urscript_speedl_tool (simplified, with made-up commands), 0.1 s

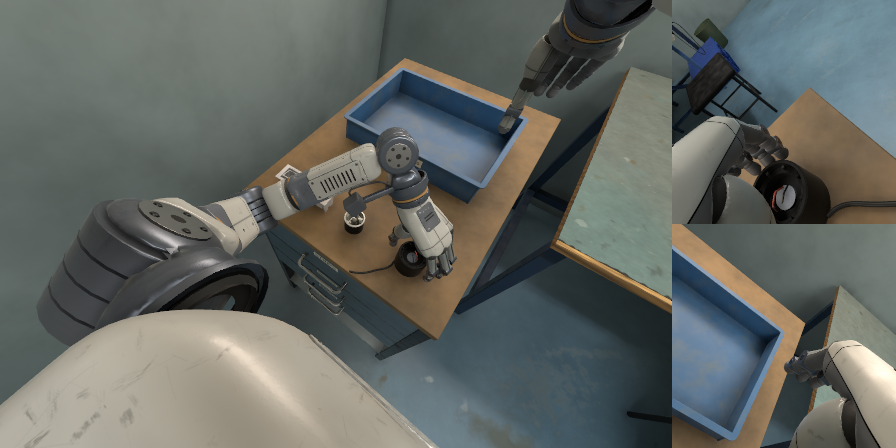R 273 247 351, 0 100 0, 63 0 78, 96, tips 15 -12 123, 21 106 124, 4 106 125, -13 107 122, -28 104 102. L 147 480 206, 0 100 0, -65 0 76, 77, tips 15 -1 125, 22 -93 126, 4 -93 125, -13 -93 122, -28 -94 107. Camera 514, 0 86 51, 100 0 0

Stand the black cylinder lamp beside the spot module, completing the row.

right: speedl(in_tool([0.000, 0.000, 0.000, 0.00, 0.00, 0.00]), a=5)
right: rq_move(0)
right: set_thumb([0.000, 0.000, 0.000])
right: set_index([0.000, 0.000, 0.000])
right: set_middle([0.000, 0.000, 0.000])
right: set_ring([0.000, 0.000, 0.000])
right: set_little([0.000, 0.000, 0.000])
left: speedl(in_tool([0.000, 0.000, -0.080, 0.00, 0.00, 0.00]), a=5)
left: rq_move(45)
left: set_thumb([0.000, 0.036, 0.000])
left: set_index([-0.005, -0.030, 0.002])
left: set_middle([0.000, -0.029, -0.007])
left: set_ring([0.005, -0.034, 0.000])
left: set_little([-0.001, -0.025, -0.010])
